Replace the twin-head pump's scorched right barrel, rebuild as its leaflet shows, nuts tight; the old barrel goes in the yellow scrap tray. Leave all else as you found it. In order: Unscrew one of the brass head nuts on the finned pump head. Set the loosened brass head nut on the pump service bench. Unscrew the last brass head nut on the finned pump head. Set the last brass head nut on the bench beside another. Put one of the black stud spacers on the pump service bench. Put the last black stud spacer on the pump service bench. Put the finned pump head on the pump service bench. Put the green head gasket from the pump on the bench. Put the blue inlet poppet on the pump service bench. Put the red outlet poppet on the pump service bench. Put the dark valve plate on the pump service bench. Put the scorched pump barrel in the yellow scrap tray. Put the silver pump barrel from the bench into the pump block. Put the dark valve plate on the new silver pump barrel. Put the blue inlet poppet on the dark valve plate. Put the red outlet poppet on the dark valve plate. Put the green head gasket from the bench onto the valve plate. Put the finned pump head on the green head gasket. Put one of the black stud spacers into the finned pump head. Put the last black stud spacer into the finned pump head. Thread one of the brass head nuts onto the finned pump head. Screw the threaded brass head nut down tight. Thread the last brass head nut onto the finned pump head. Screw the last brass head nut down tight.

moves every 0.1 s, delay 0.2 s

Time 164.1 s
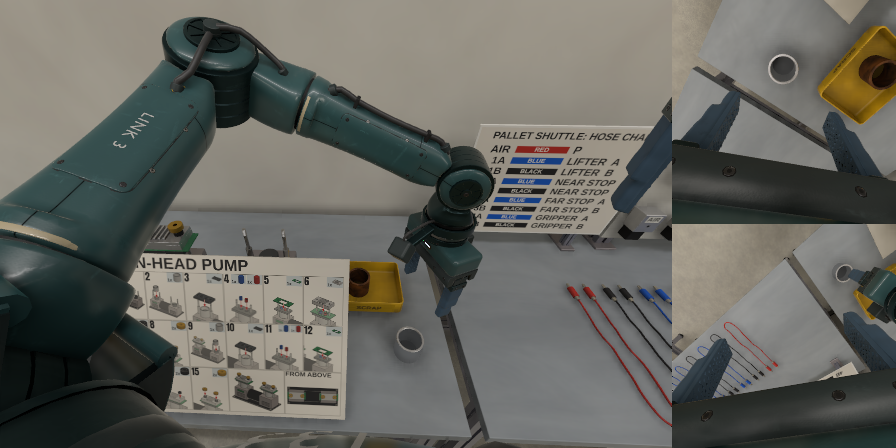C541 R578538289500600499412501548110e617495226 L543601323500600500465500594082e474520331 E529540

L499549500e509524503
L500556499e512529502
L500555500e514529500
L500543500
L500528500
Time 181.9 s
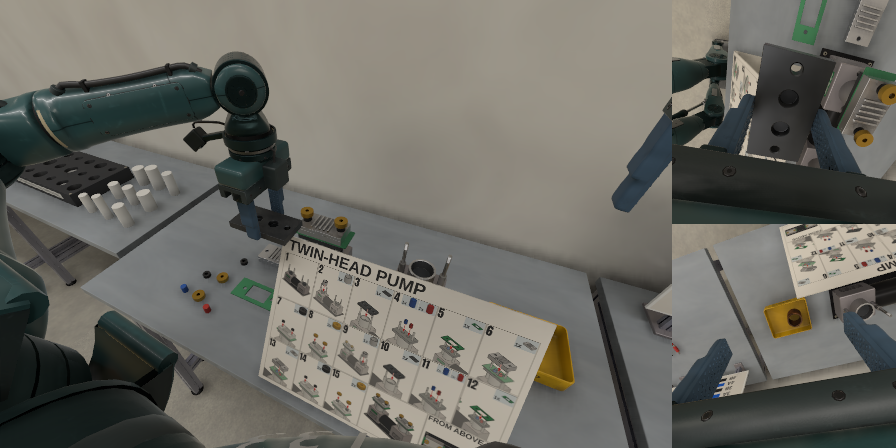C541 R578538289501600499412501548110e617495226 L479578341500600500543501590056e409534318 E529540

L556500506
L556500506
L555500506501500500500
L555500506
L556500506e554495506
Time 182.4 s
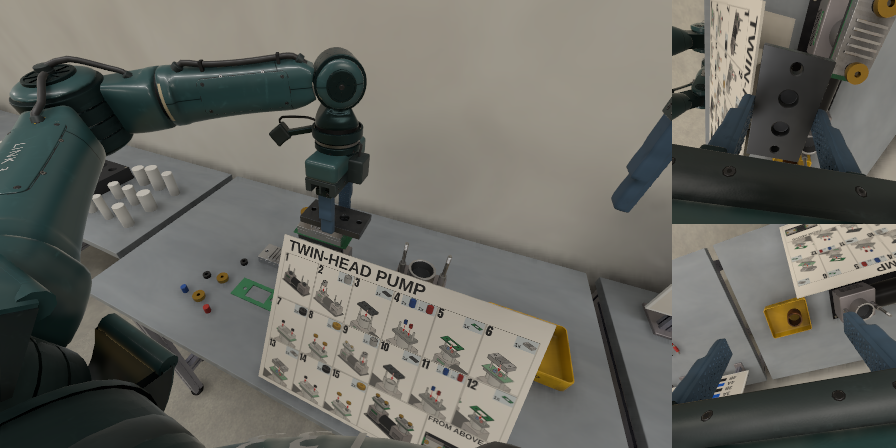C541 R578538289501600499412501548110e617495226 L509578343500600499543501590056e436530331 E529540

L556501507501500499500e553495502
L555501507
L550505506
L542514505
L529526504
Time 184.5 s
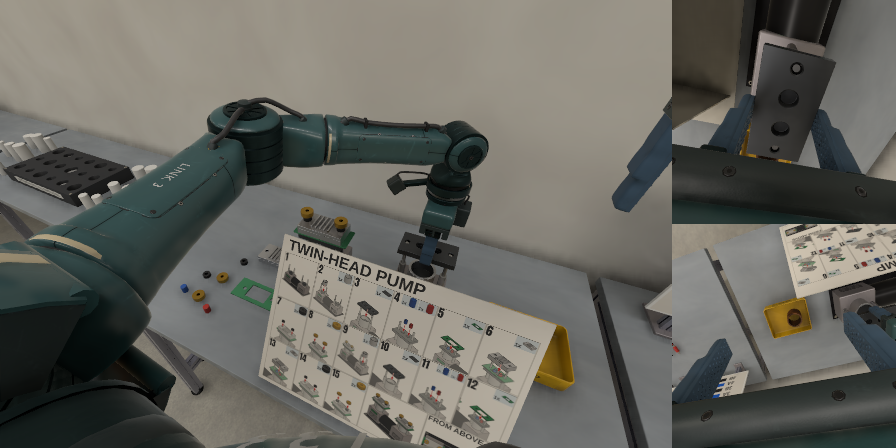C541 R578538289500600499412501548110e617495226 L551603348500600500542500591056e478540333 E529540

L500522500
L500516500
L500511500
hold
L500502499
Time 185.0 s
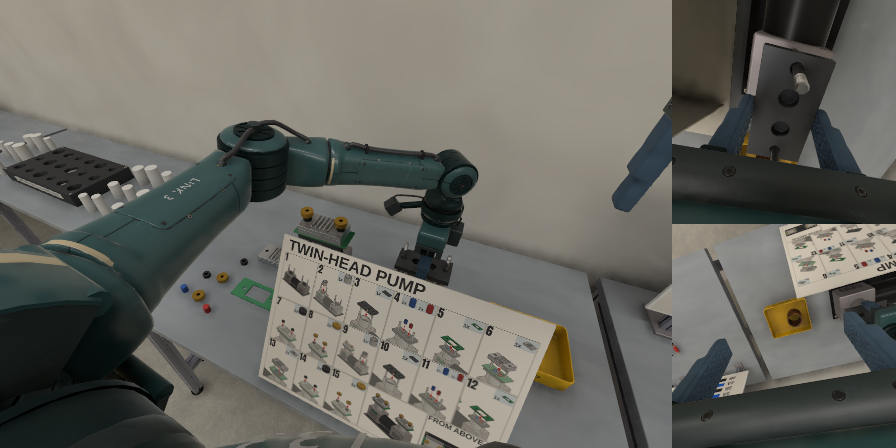C541 R578538289500600499412501548110e617495226 L551614348500600500542500591056e479546332 E529540

hold
hold
L500502499500500500513
hold
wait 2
L500496501e499494500
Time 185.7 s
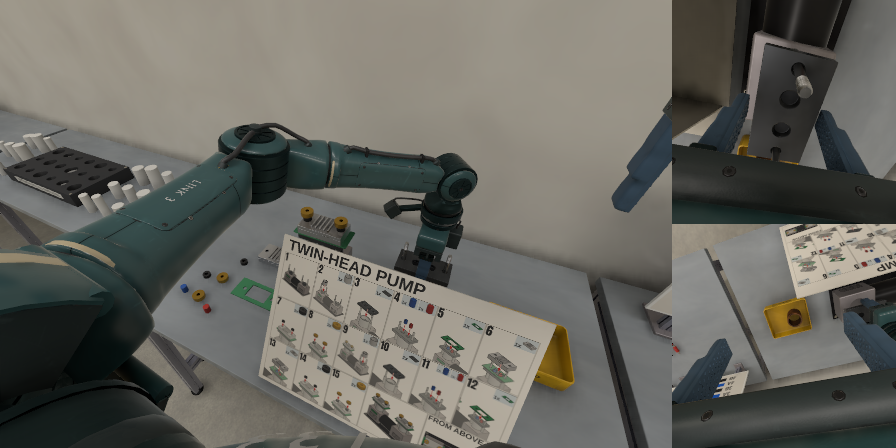C541 R578538289500600499412501548110e617495226 L551615348500600500542500591069e479547332 E529540

L500488501
L500474500
L500460500
L497454501
L490459501
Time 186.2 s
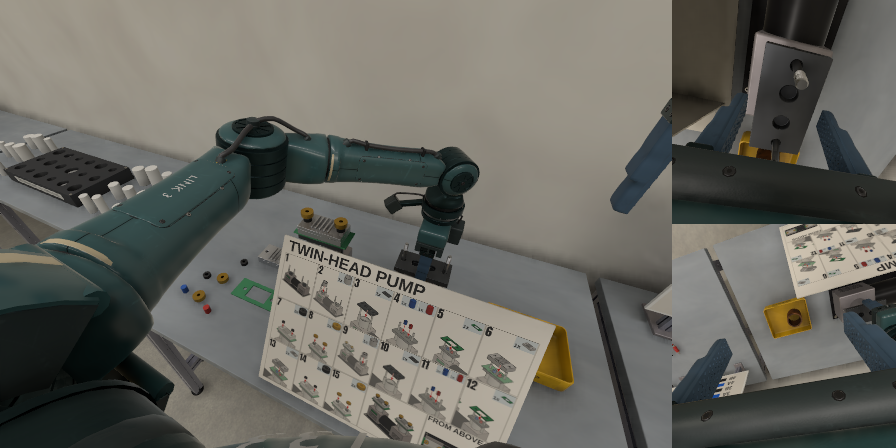C541 R578538289500600499412501548110e617495226 L551610348500600500542500591069e479544333 E529540

L477472503500500500464e476482504
L463484504
L452494505
L446498505
L444500506499500501500
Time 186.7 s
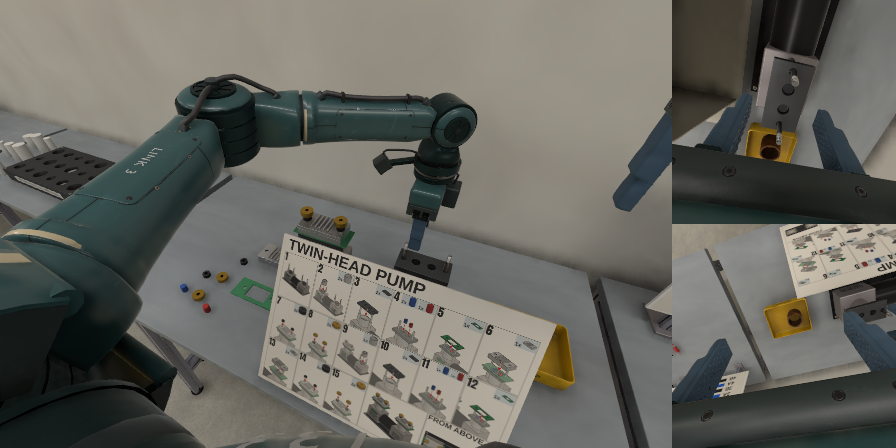C541 R578537289500600499412501548110e616495226 L542592349500600501542499591056e468534335 E529540

L444500506e447498495
L444500506
L444500505
L444501505
L444500506
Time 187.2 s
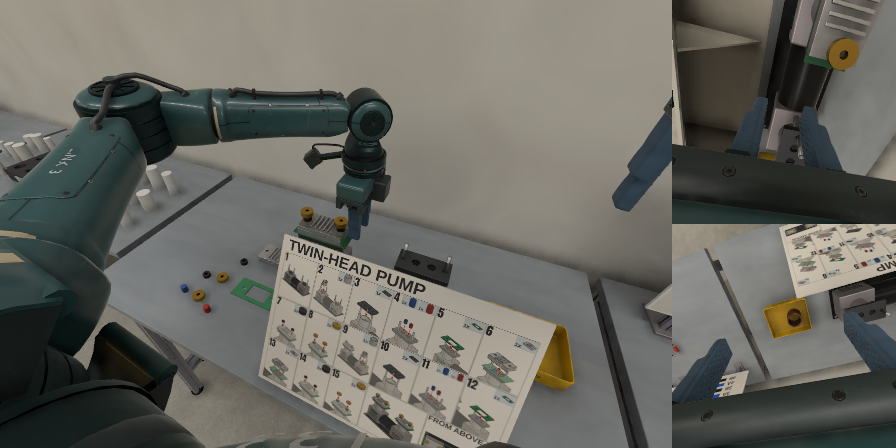C541 R578538289500600499412501548110e617495226 L513592352500600500542500591033e441534333 E529540

L444500506
L444500506
L444500506
L444500506
L444500506
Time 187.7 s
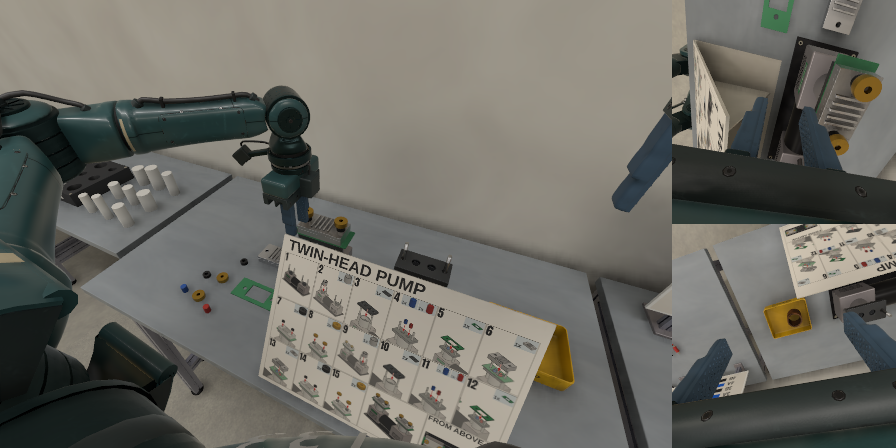C541 R578538289500600499412501548110e617495226 L484592355500600500542500591033e416537323 E529540

L444500505
L445500505
L444499506
L444500506500500500500
L444502506
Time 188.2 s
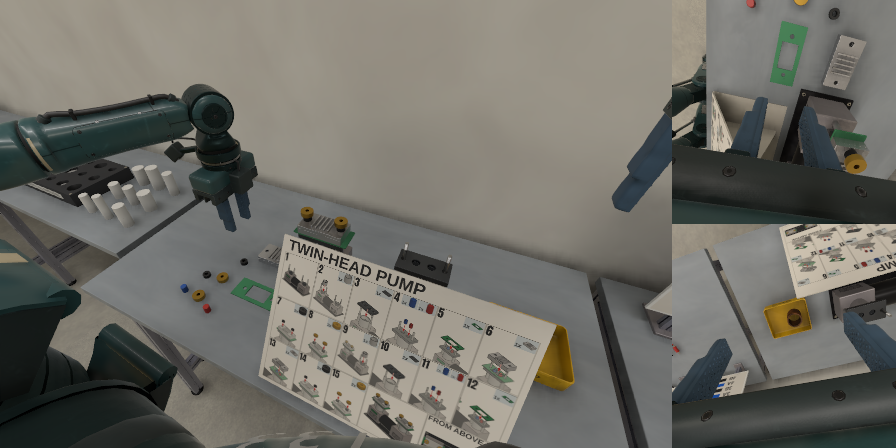C541 R578538289500600499412501548110e617495226 L455592357500600500542500591033e399540308 E529540

L445506506
L446512506
L451522505
L456534504
Re500500501 L466543503e497505494
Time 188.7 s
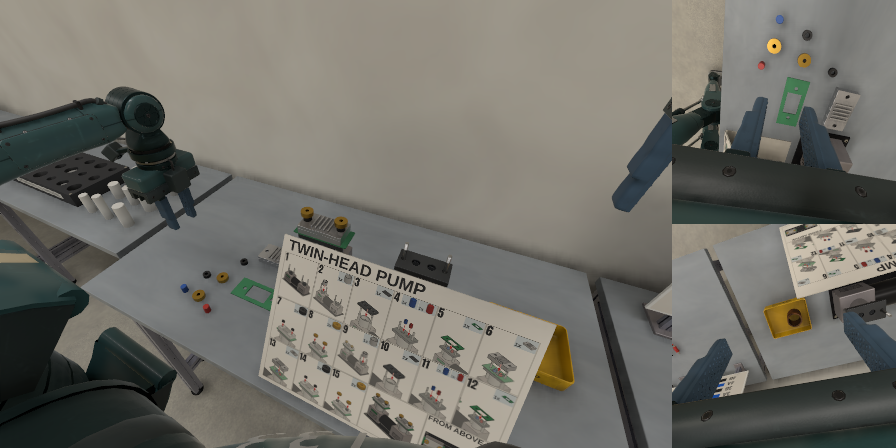C541 R578538289500600499412501548110e617495226 L426594361500600500543500591033e390542295 E529540

L477549502
L487552501
L493556499
L498555499
L500554500
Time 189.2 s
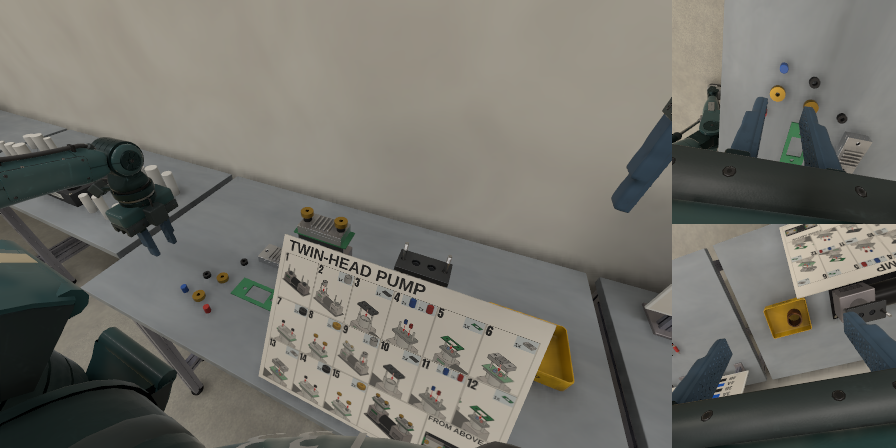C541 R578538289500600499412501548110e617495226 L410617362500600500542500591033e389543293 E529540

L500546500
L500532500
L500518499
hold
hold
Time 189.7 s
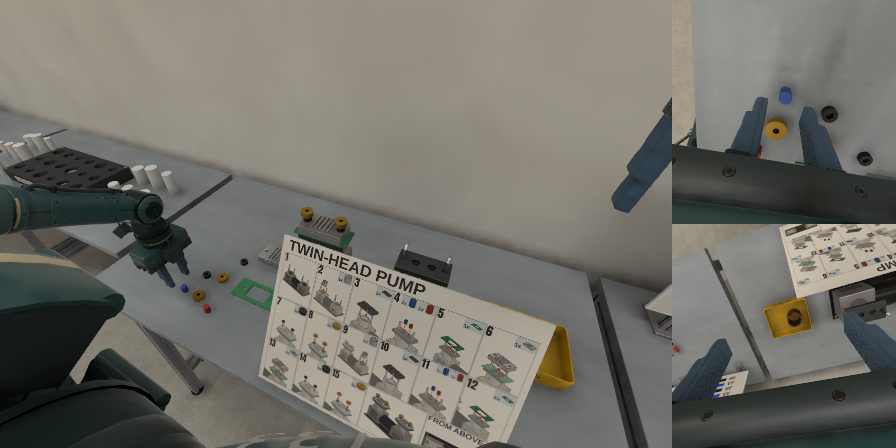C541 R578538289500600499412501548110e617495226 L409642362500600500542500591033e394545302 E529540

hold
hold
hold
L501500501
hold
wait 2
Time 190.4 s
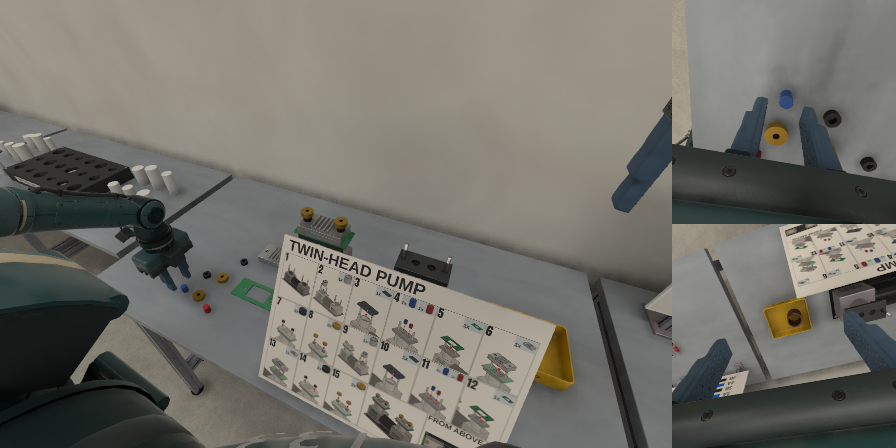C541 R578538289500600499412501548110e617495226 L410643362500600500542500591033e395545303 E529540

L500506501
L500513501
L500517501
L500516500
L500510500
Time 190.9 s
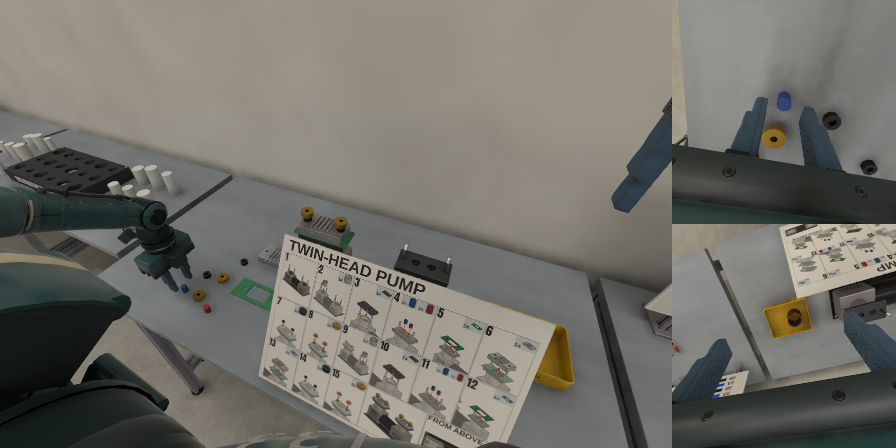C541 R578538289500600499412501548110e617495226 L410646363500600500542500591033e396546305 E529540

hold
hold
hold
L500500500500500500467
hold
hold
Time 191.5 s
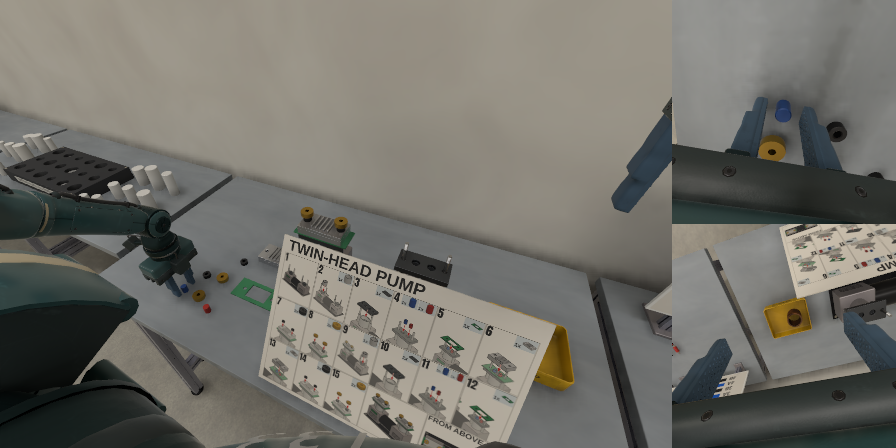C541 R578538289500600499412501548110e617495226 L410650363500600500542500591033e398547307 E529540

hold
hold
hold
L500495499
L500487500
L500474500
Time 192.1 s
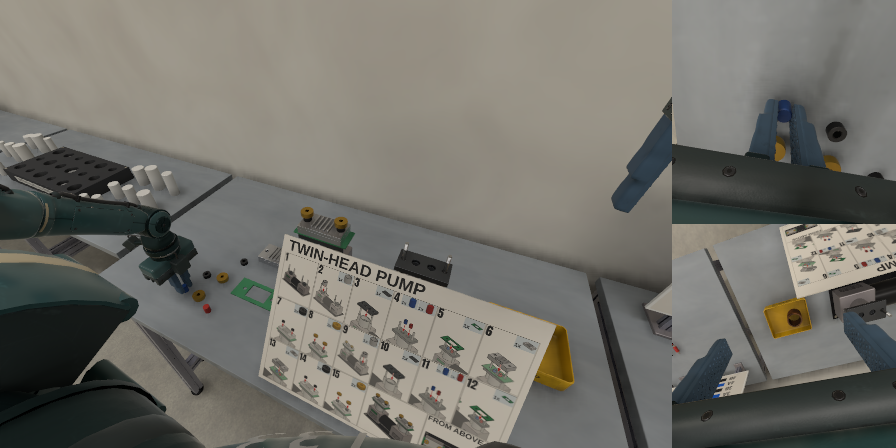C541 R578538289500600499412501548110e617495226 L410650363500600500542500591013e398547307 E529540

L500459501
L500448501
L501444500
L502443500
L503442501
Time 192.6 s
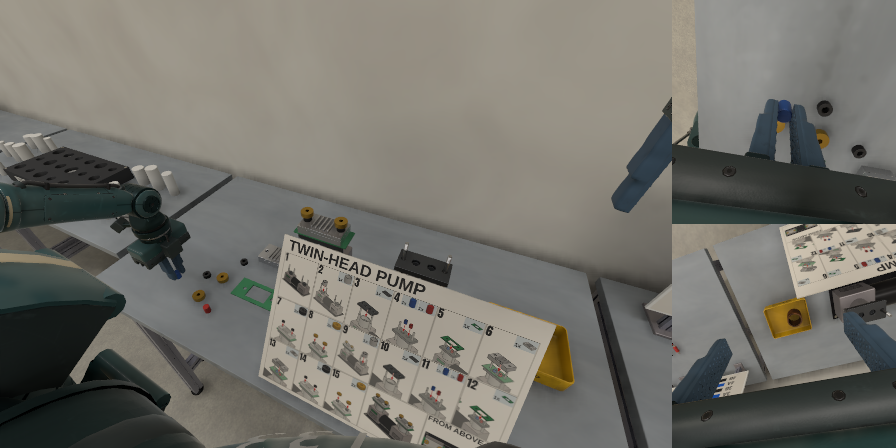C541 R578538289500600499412501548110e617495226 L410634363500600501542499591013e392544299 E529540

L509444500e497501491
L519446499e500501497
L531453498e504500505
L542463497
L551476495
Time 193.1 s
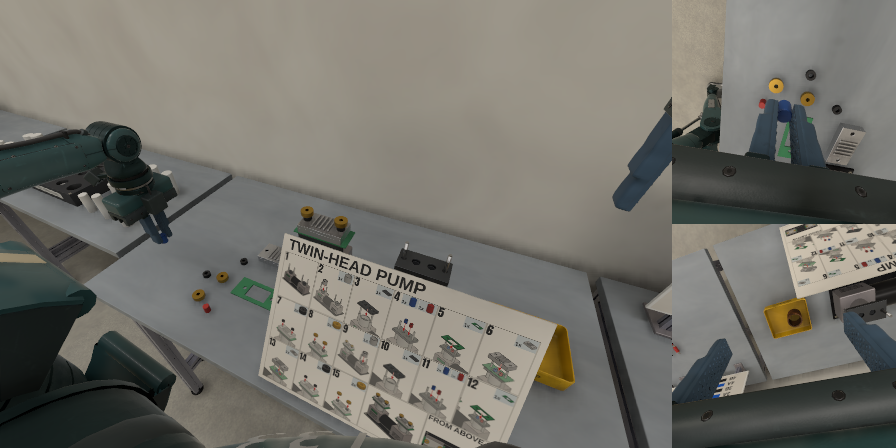C541 R578538289500600499412501548110e617495226 L414604362500600501542499591013e388542292 E529540

L556486495
L557494495
L559498494
L559500494e523494529
L558500495e525491528
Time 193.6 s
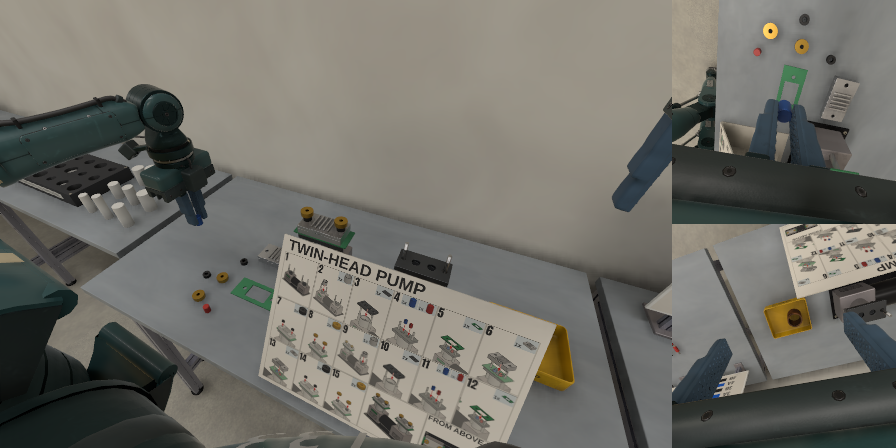C541 R578538289500600499412501548110e617495226 L439592360500600500542500591013e393541301 E529540

L559500495
L558500494
L559501494
L558501494
L559500495e541493526
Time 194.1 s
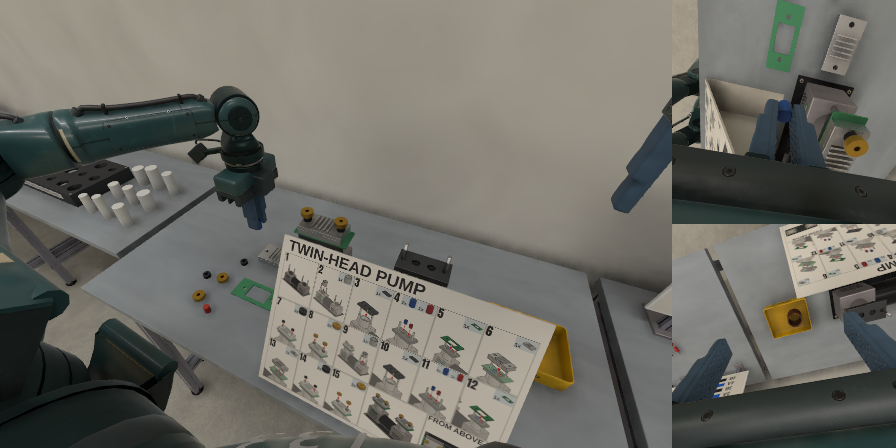C541 R578538289500600499412501548110e617495226 L470593357500600500542500591013e407538317 E529540

L558500495e546491524
L558500495
L558500494
L559500494
L558500495
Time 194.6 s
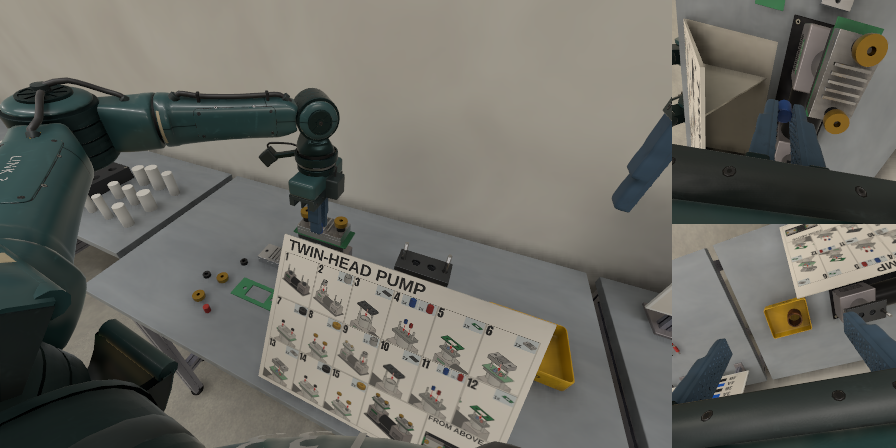C541 R578538289501600499412501548110e617495226 L500592354500600500542500591013e430534330 E529540

L558500495
L558500495e555498503
L555500495e553497499
L549500495
L537503496
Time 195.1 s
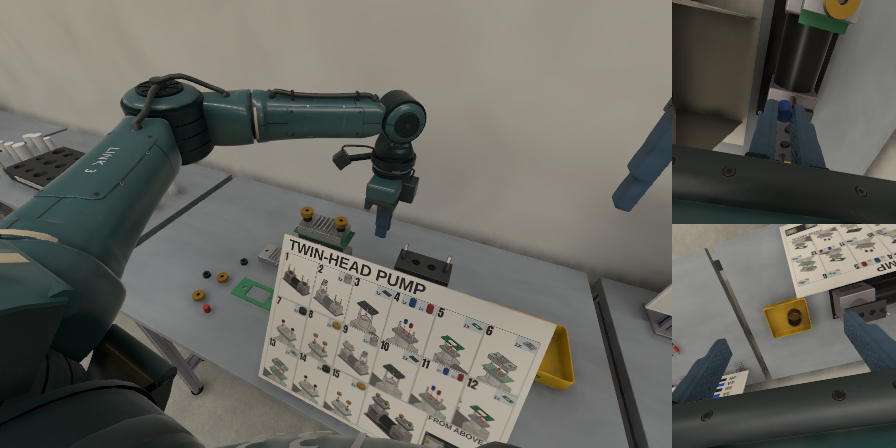C541 R578538289501600499412501548110e617495226 L531592351500600499542501591013e459534335 E529540

L521509498
L509510500
hold
hold
hold
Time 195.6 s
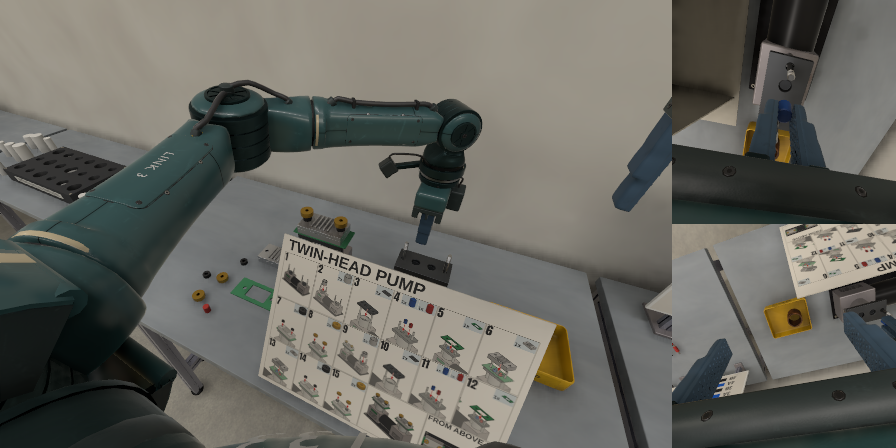C541 R578538289500600499412501548110e617495226 L547595350500600499542501591013e475536334 E529540

hold
hold
L499500500
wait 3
L500508500
L499517500
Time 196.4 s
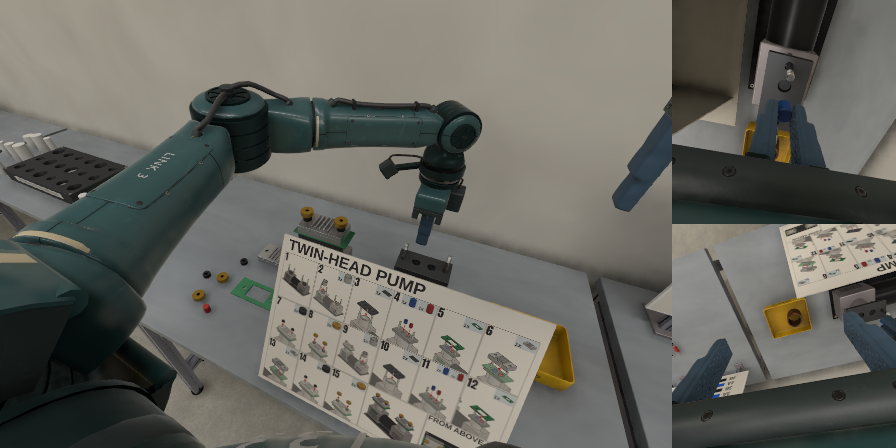C541 R578538289500600499412501548110e617495226 L547595350500600500542500591013e475536334 E529540

L499526499
L500529499
L500525500
L500518500
L500513500e502502500
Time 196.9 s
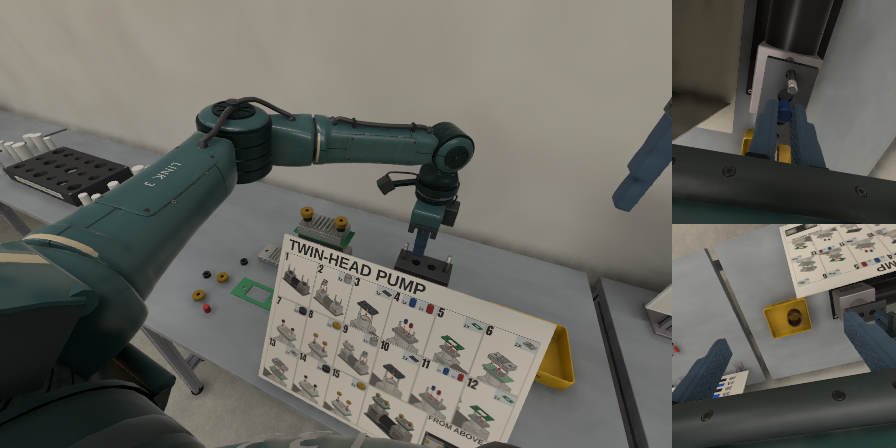C541 R578538289500600499412501548110e617495226 L547605350500600499542501591013e475541334 E529540

Re500499500 L500511500e502501500
L500506500
hold
hold
hold
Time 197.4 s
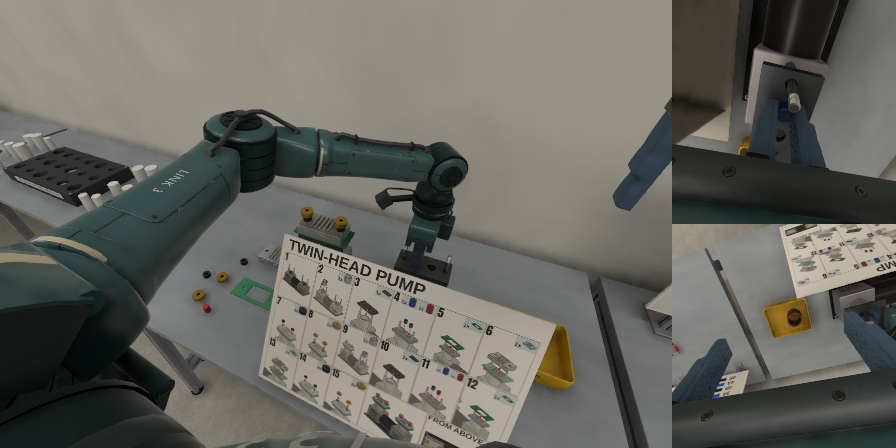C541 R578538289500600499412501548110e617495226 L547611350500600500542500591013e476544334 E529540

L500502500500500500515
hold
hold
hold
L500498500
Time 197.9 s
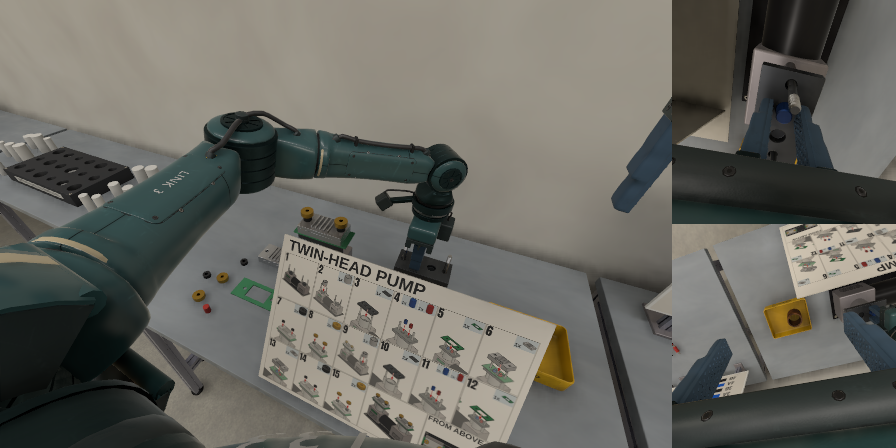C541 R578538289500600499412501548110e617495226 L547612350500600500542500591027e476544334 E529540

L500491500
L500481500
L499466500
L496456501500500500505
L486460502
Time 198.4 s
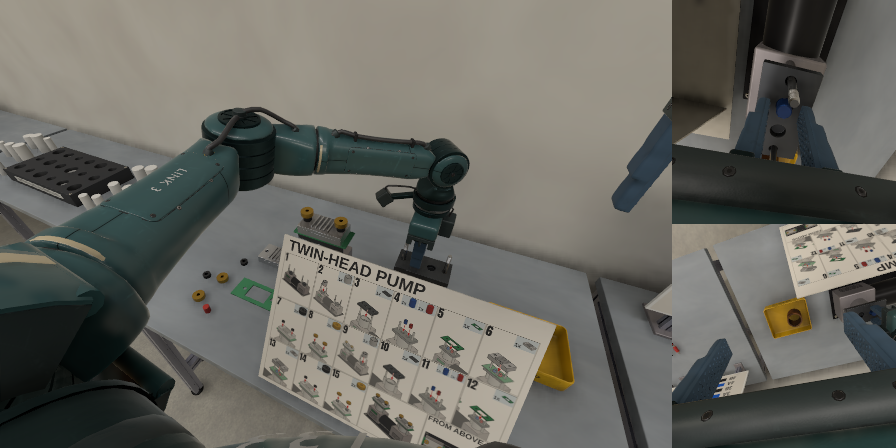C541 R578538289500600499412501548110e617495226 L547608350500600500542500591028e475542334 E529540

L473473503
L458487505e460491504
L448495506e450493502
L442500506
L441500506
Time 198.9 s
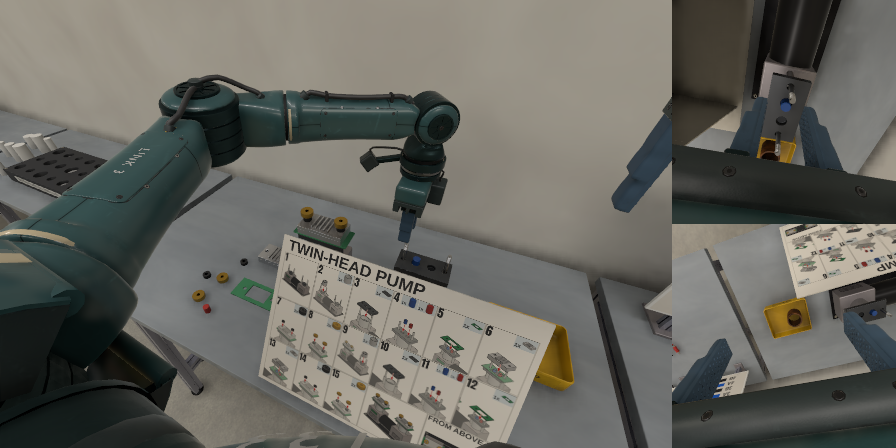C541 R578538289500600499412501548110e617495226 L537592351500600500542500591033e464534335 E529540

L441500505
L441500504
L441500503e449500483
L441500502
L441500500
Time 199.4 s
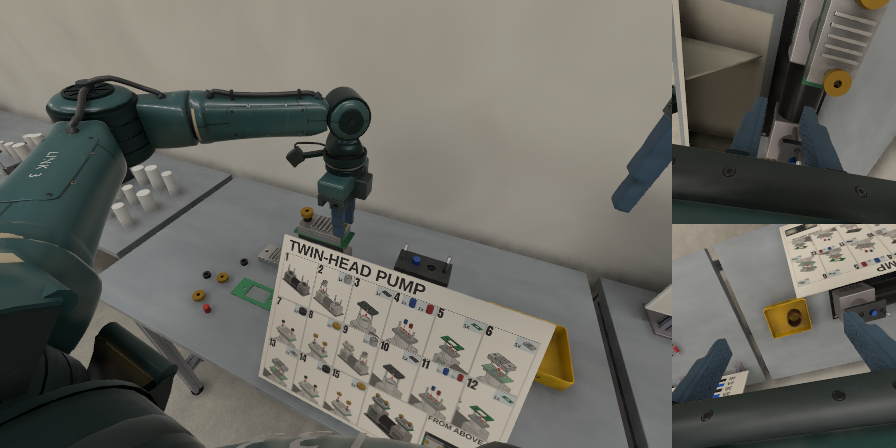C541 R578538289500600499412501548110e617495226 L506592354501600500542499591033e434535332 E529540

L441500498
L442500497
L441500495
L441500494
L442501493
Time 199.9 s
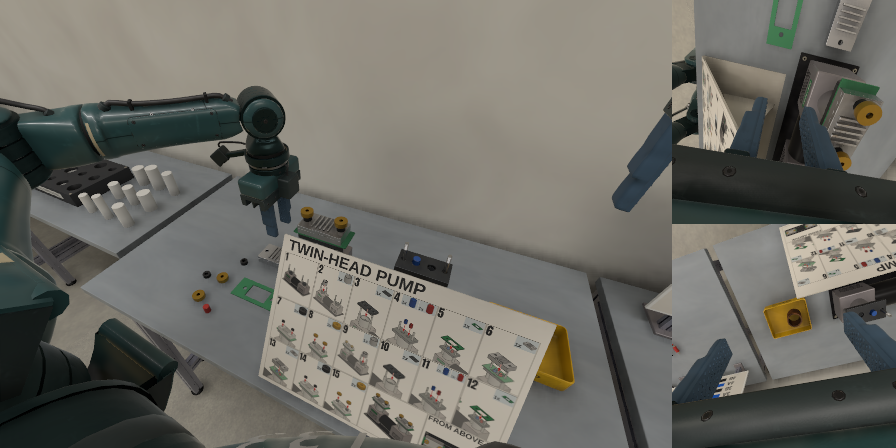C541 R578538289500600499412501548110e617495226 L475592353501600501542499591033e409537318 E529540

L443506492
L445513492
L449525493
L456535493
L467545495
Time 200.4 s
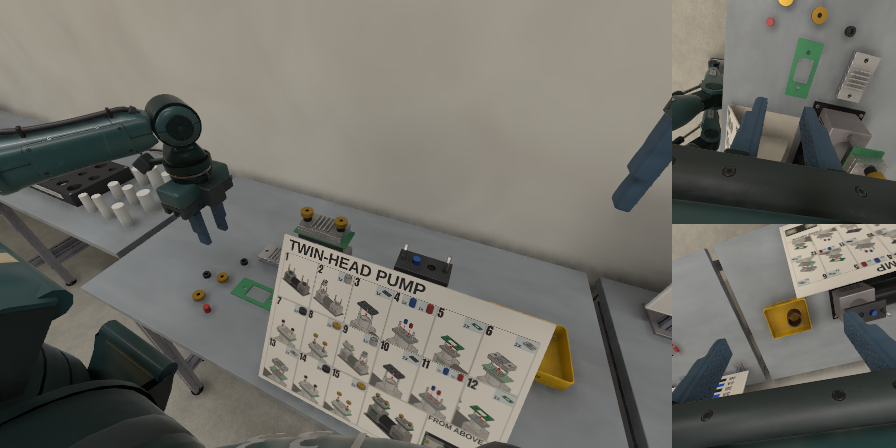C541 R578538289500600499412501548110e617495226 L445594350500600501542499591033e391542297 E529540

L477552496e497503491
L487557497e502502503
L494557499e506501512
L499557499500500500500
L500554499
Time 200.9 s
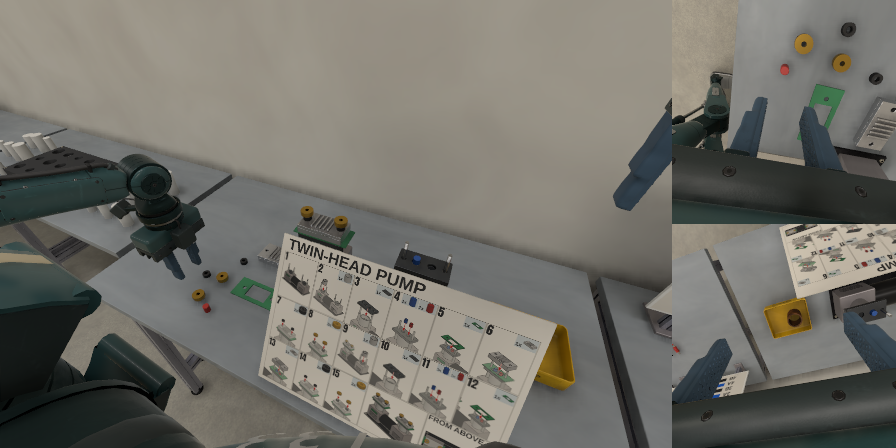C541 R578537289500600499412501548110e617495226 L429618347500600500542500591033e387543289 E529540

L500541500
L500527500
L500513500
hold
hold
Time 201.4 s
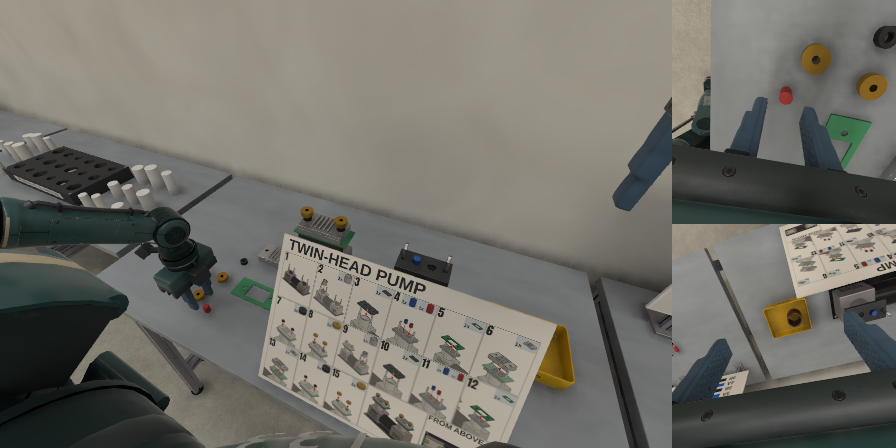C541 R578538289500600499412501548110e617495226 L429642347500600500542500591033e392544299 E529540

hold
hold
hold
L501500500
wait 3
L500506502
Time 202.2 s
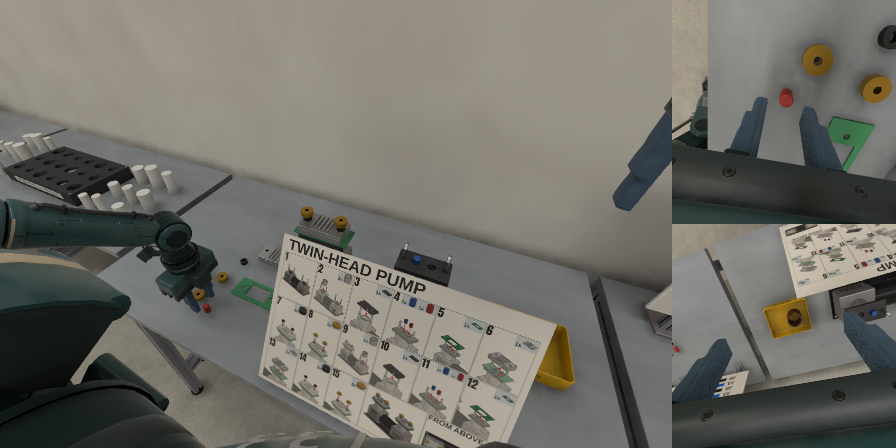C541 R578538289500600499412501548110e617495226 L429643347500600500542500591033e392545299 E529540

L499512503
L499516502
L500516500
L500511499
hold
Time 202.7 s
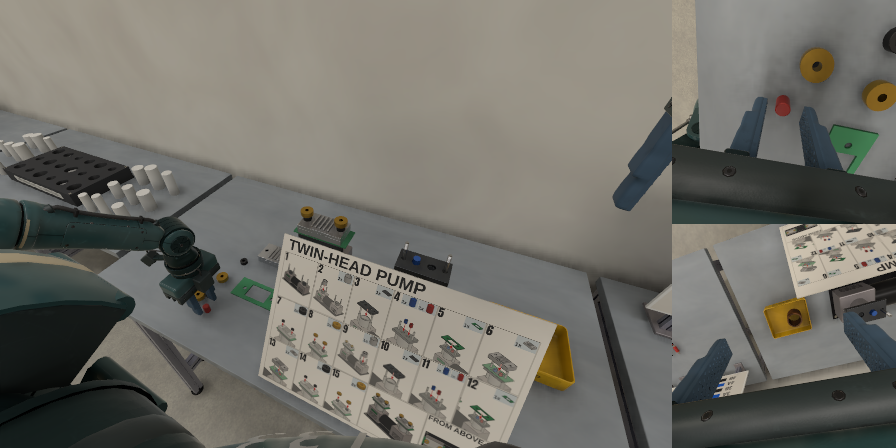C541 R578538289500600499412501548110e617495226 L429648348500600500542500591033e394545302 E529540

hold
hold
L500500501500500500467
hold
L500500500
hold
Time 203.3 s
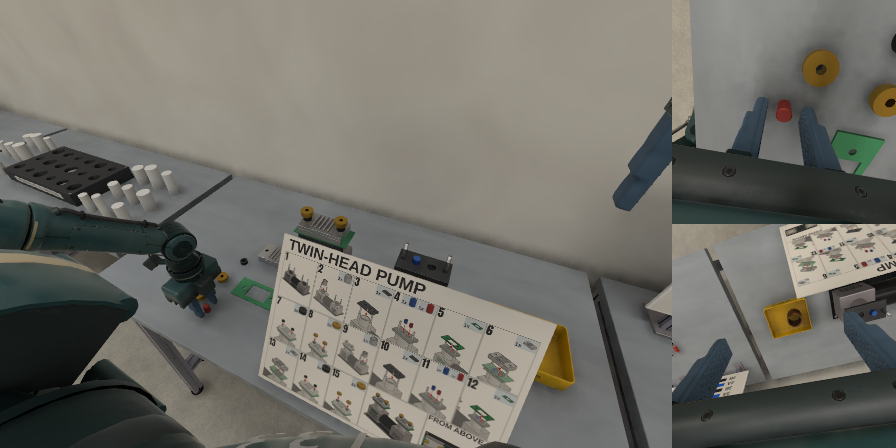C541 R578538289500600499412501548110e617495226 L429650348500600500542500591027e395546303 E529540

hold
hold
L500495500
L500487500
L500474501
L501459501
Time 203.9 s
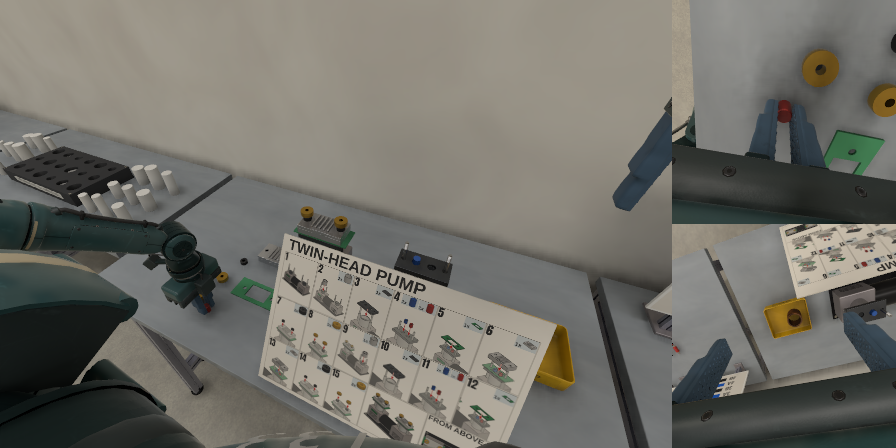C541 R578538289500600499412501548110e617495226 L429649348500600500542500591013e395546303 E529540

L501447501
L500443500
L501442501
Re501500500 L504442501e493502486
L511443503
